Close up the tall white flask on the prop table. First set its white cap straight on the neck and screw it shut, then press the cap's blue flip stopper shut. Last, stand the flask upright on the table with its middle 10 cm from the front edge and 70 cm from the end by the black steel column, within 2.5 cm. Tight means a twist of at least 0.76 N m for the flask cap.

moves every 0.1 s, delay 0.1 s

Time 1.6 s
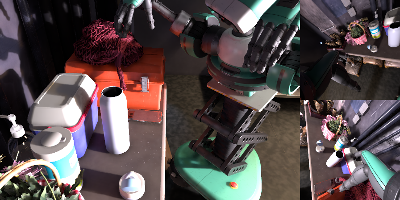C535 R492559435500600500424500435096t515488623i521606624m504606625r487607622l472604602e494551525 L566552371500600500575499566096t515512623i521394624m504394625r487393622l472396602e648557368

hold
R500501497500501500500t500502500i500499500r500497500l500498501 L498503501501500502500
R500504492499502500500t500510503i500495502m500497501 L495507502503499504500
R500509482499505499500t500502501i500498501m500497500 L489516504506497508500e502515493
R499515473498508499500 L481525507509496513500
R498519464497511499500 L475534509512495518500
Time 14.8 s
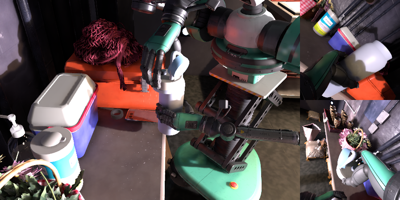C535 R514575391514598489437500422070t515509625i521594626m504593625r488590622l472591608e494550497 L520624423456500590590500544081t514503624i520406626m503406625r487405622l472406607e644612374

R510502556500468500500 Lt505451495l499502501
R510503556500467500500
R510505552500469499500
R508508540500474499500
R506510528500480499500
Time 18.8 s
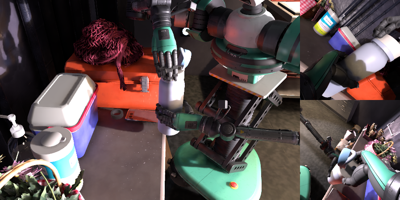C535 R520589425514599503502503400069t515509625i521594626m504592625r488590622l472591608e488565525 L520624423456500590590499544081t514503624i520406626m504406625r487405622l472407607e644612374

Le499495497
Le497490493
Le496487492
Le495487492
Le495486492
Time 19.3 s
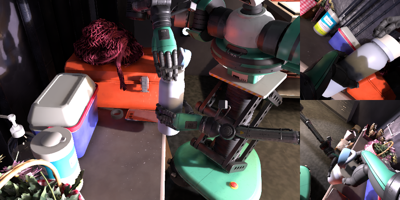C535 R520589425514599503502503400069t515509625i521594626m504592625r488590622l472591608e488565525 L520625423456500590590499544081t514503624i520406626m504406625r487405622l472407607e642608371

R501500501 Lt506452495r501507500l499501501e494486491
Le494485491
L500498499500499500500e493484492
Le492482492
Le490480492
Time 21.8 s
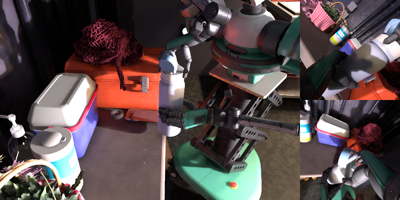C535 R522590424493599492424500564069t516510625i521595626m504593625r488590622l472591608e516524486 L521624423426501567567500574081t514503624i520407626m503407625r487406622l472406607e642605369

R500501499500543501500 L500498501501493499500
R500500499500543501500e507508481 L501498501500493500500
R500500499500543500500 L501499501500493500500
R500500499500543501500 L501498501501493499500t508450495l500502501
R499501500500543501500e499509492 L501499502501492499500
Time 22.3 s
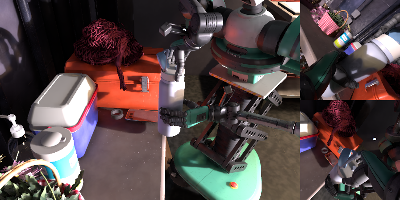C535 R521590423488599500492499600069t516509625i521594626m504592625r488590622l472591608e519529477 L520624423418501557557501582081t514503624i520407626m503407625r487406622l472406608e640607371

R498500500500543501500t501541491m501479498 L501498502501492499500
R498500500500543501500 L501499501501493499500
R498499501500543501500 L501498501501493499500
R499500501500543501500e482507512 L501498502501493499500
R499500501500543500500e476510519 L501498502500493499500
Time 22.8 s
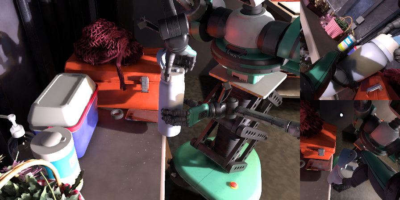C535 R520590423489599510565499576069t515508625i521593627m504592625r488590622l472591608e514532478 L521624423411502546546500589081t514503624i520407626m503407625r487405622l472406608e637611373

R498500502500543500500e474509524 L500498502500493499500
R498500502500543501500 L501499501501493499500
R499499502500538501500 L501498501501494500500
R500499502499530501500 L501498501501495500500
R500499502499524501500 L500498501501496499500
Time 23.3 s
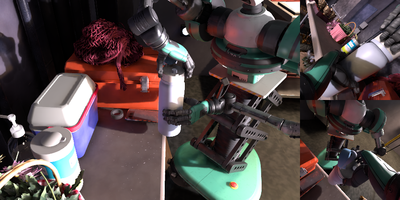C535 R520590423498599516599500514069t513508625i521593627m504592626r488590622l472591608e505533491 L521625423406502535535500594081t515503624i520407626m503407625r487406622l472407608e634615375

R499499502499520501500 L500498501
R499500502500519501500
R500499502500519501500e493500520
R500499502499519501500t506542491i498481501m501479497
R500499502499518501500
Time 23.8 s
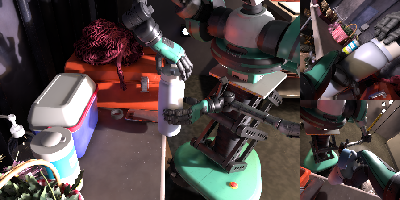C535 R519590424503599516597501476069t513508625i521593627m504592626r488590622l472591608e502532500 L520625423406502533533500595081t515503624i520407626m503407625r487406622l472407608e634616376

R500499502500518501500e497497520
R501499502500519502500e495500521
R501499502500520502500 L501498500500499500500
R500499502499520501500t510541491e497499522
R500500502500520501500t513541491e496502521
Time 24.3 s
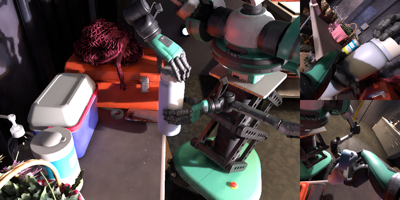C535 R520590424507599515584502446069t508509624i522593627m505593625r488590622l472591608e500532510 L520624423406502533533500594081t516503624i520407626m503407626r486406622l472407608e634616376

R500500502500520501500e496503521
R500500501500518501500t517541491m498478497
R500499501500514501500t519541491e500500513 Lt505451495m501513499r501507500l501500500
R500499501500510501500t521542491i495481501
R500500501500509501500t522542491m498477497
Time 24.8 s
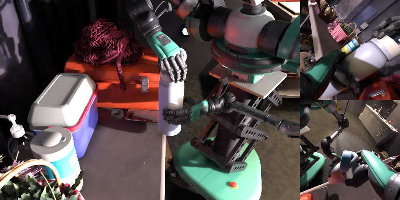C535 R520590425510599512567502426069t505509624i523592627m506593626r488590622l472591608e499533518 L521624424406502535535499594081t516503624i520406626m503407626r487406622l472406608e634616375

R500499500500499500500t523542490 L500498500500500500500
Lt503454495r501507500l500501501
hold
R501499501
Rt513541490i496478501m499478497
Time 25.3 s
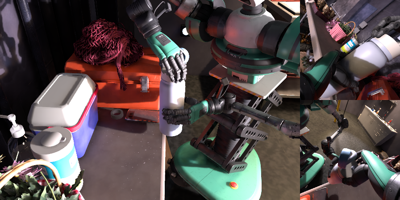C535 R520590424511599511569500428070t516509625i521595627m504593626r488590622l472591608e498534517 L520624424407502538538500593078t516501624i520407626m503408626r487406622l472404607e635615375

Rt508526496i498487501m499487499 Lt502454495
Rt502504500i500498500m500498500
Rt500499500i500501500m501501500r500501500l500501500
Rt501498500i500501500m500501500r500502500
Rt502498500i500501500m500501500r500503500l500501500 Lt501453495
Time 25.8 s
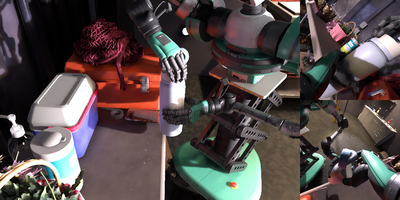C535 R520590424511599511568501427074t514507625i521597626m504595625r488590622l472592608e498534517 L520624423407502536536500593079t516501624i520407626m503408626r487406622l472404606e635615375

Rt502498500i500502500m500501500r500504500l500503499
Rt501493499i500505499m500507500r500507500l500507497
Rt500485499i499507498m500512500r500510500l500509496
Rt500482498i499507498r500512500l500508496
Ri499506498m500504500l500506496 L501498501
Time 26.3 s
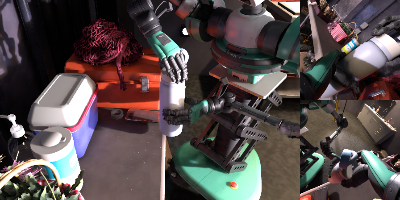C535 R520590425510599512567502426093t515496624i521603625m504605626r488600622l472600605e499533517 L520625423406502535535499594079t516501624i520407626m503407626r487406622l472404607e634615375

Rt500495499i500502500 Lt500454495l500503501
hold
hold
hold
Lt499453495m502512499l500504502
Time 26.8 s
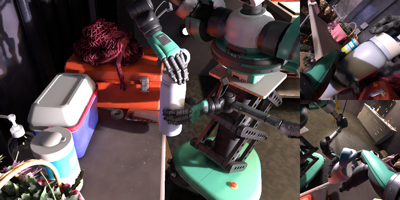C535 R520590425510599512567502426096t516487623i521606624m504607626r487606622l473602604e499533517 L520625424406502535535499594079t516501624i520407626m503408626r487406622l472404607e634616375

hold
hold
Lt499453495i501526499l501503501
R500498501
R501495501
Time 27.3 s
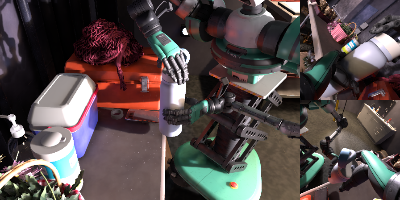C535 R520590425510599512567502426096t516487623i521606624m504607626r487606622l473602604e499533517 L520625424406502535535499594079t514501624i520407626m504407626r487405621l472404607e634616375

R501488500 Lt501454495l500501500
R500480499 L500498499
R498473495500499501500 L497498494
R494467487499499502500 L491498485t503454495r501509501l499507503
R491467478496497503500 L484499474499499501500
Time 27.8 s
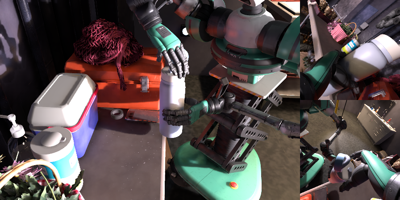C535 R519581423510599512568502427096t516487623i521606624m504607626r488606622l473602604e501530515 L519625422406502535535499594079t512501624i521407626m504407626r487404621l473403606e634615374

R492473472493494507500 L477500464t505454495m500513498
R496481471489492511500 L473501457499499500500e493488493
R502490474484489516500 L472500454498499500500e491488493
R506497477481487519500 L472500454498498501500e489491495
R508501479480486520500 L472501456e487494497
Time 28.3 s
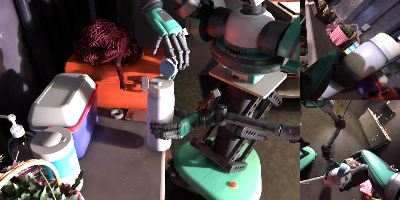C535 R515571408490599492577503437096t516487623i521606624m504607626r488607622l473602604e504527508 L506626401406501534534502594079t515501624i520407625m504407626r487406622l472405607e631610372

R509504483479486520500 L474502459499499501500e486496498
R511510489479486520500 L479504465e487498500
R513514496480486520500 L485507475499499500500e489501502
R516516504481486520500 L491507486e492502503
R518517509481487519500 L497507494e495503502
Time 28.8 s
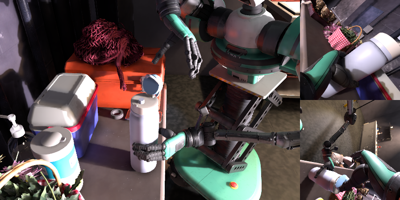C535 R520575400463580453588515455096t516487623i521606624m504607626r488607622l473602603e503527515 L495629383405500533533503594079t515501624i520407625m504407625r487406622l472405607e625610372

R518515511481487518500e498502523 L500504498
R515514509483488516500e496506518 L501504500t498454495r501507500l501503501
R509514503487491513500e495507509
R503516497491493510500e495507500
R498515491494495506500e493509493 Lt495454495
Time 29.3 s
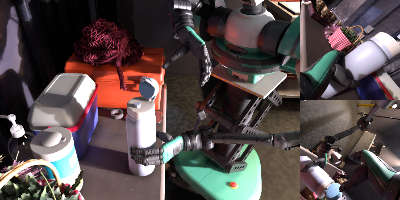C535 R527582402456550425590529467096t516487623i521606624m504607626r488607622l473602603e502528522 L494630382405501532532504595079t518501625i521406625m504407625r488406622l473406607e624610372

R496514490496497504500e492511491
R496510492e492511492
R497506495499499501500e495508495
Re498503498
Lt494454495
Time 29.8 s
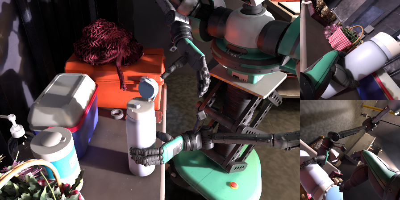C535 R525587398457544421589533469096t516487623i521606624m504607626r488607622l473602603e499533518 L494630382405501532532503595079t518501625i521406625m504407625r488406622l473406607e624610372

hold
hold
Lt493454495m501513499
hold
hold
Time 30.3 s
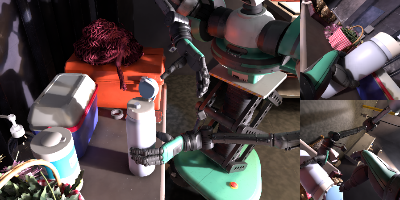C535 R525587398457544421589533469096t516487623i521606624m504607626r488607622l473603603e499533518 L494630382405501532532503595079t518501625i521406625m504407626r488406622l473405607e624610372

hold
Lt492454495l500504502
hold
Ll500501501
Ll500504502
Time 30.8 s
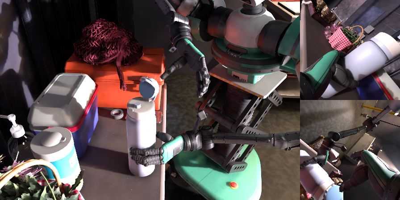C535 R525587398457544421589533469096t516487623i521606624m504607626r488607622l472603603e499533518 L494630382405501532532503595079t517501624i521407625m505407626r488406622l473404607e624610372

hold
Lt492454494l500503501
Ll500504502
hold
hold
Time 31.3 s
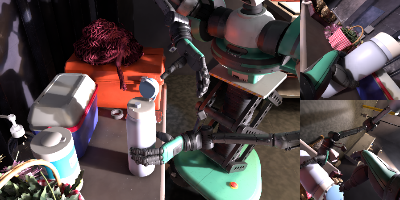C535 R525587399457544421589533469096t516487623i521606624m504607626r488607622l472603603e499533518 L494630382405501532532503595079t517501624i521407625m505407626r488406622l473404607e624610372

hold
L501504501
hold
hold
hold
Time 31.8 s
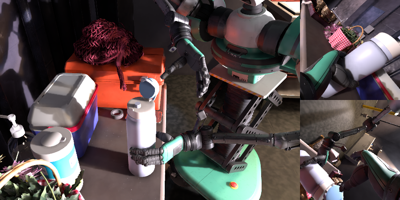C535 R525587399457544421589533469096t516488623i521606624m504607626r488607622l472603603e499533518 L494630382405501532532503595079t516501624i521406625m505407626r488406622l473404607e624610372

hold
Lt491454494l500503501
hold
hold
Ll500506503
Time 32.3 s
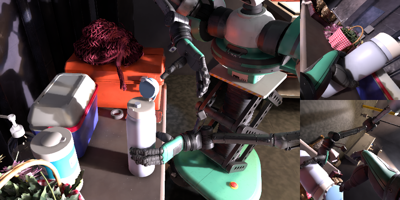C535 R525587399457544421589533469096t516488623i521606624m504607626r488607622l472603603e499533518 L494630382405501532532503595079t516501624i521406625m505407626r488405622l473404607e624610372

hold
Ll499503501
Ll500505502
hold
hold
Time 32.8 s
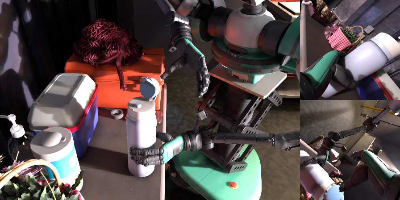C535 R525587399457544421589533469096t516488623i521606624m504607626r488607622l472603603e499533518 L494630382405501532532503595079t516501624i521407625m505407626r488405622l473404606e624610372

hold
hold
hold
hold
hold
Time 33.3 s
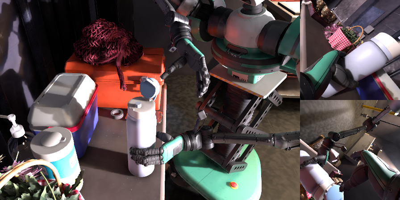C535 R525587399457544421589533469096t516488623i521606624m504607626r488607622l472603603e499533518 L494630382405501532532503595079t515501624i521407625m505407626r488405622l473404606e624610372

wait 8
Lt493454494m500513498l499506502
hold
hold
hold
Li501525500m500512499r501507500l500507503
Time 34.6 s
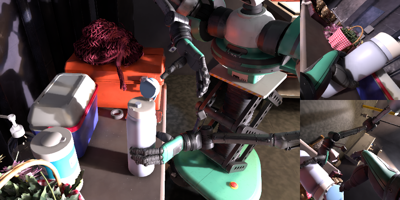C535 R525587399457544421589533469096t516488623i521606624m504607626r488607622l472603603e499533518 L494630382405501532532503595079t516501624i521407625m505408625r488406622l473404607e624610372

hold
hold
hold
hold
hold
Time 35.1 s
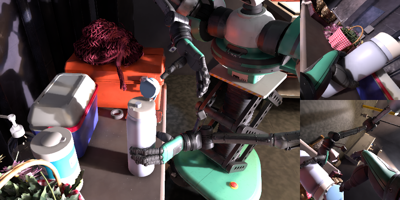C535 R525587399457544421589533469096t516488623i521606624m504607626r488607622l472603603e499533518 L494630382405501532532503595079t516501624i522407626m505407626r488406622l473404607e624610372

hold
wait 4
R497500496500501500500
R494501491 L501505500
R490502486 L500505500501500499500
R488503483 L500505499
